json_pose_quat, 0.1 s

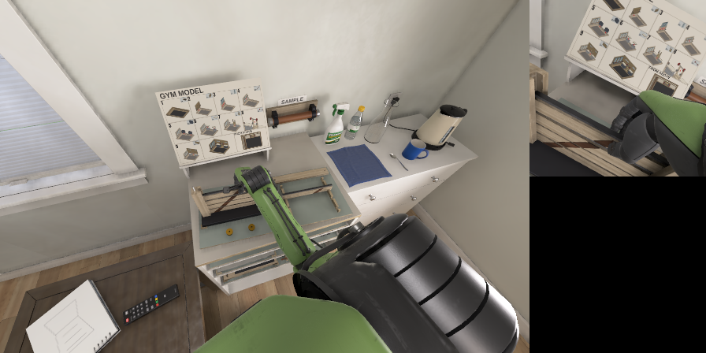R 526 -196 160, 9 13 -99, 94 -33 4, 8, tips 15 36 124, 24 58 125, 6 58 125, -10 43 56. Base. Head -33 52. Camera 113 -41 786, 52 -34 -79, -55 -84 0
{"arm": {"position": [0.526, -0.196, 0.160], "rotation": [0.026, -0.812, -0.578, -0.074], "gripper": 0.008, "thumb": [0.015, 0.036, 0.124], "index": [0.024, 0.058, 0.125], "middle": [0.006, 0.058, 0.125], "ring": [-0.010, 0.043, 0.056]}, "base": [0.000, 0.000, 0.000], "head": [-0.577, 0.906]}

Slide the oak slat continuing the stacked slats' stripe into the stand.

{"arm": {"position": [0.526, -0.197, 0.155], "rotation": [0.028, -0.812, -0.578, -0.078], "gripper": 0.000, "thumb": [0.017, 0.056, 0.117], "index": [0.022, 0.049, 0.121], "middle": [0.006, 0.049, 0.120], "ring": [-0.010, 0.042, 0.056]}}
